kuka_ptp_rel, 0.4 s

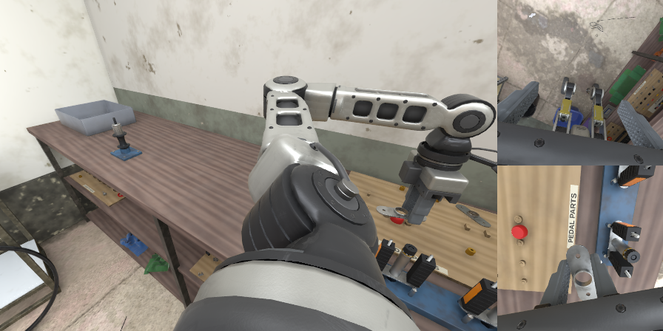R joints 118 73 60 114 81 87 -7, -189 -482 148, -4 2 -100, 4 100 2, 29. L joints 136 21 -114 76 -48 97 -132, 452 109 357, 0 0 -100, 0 -100 0, 110. Torso joints 412. Base. Head -74 32. Camera 64 -86 457, 23 -82 -52, -96 -27 0

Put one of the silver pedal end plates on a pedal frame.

R: PTP_REL {A1 -0.70, A2 5.69, A3 -5.06, A4 10.06, A5 0.54, A6 6.06, A7 -4.44}
R: GRIP(21.1)
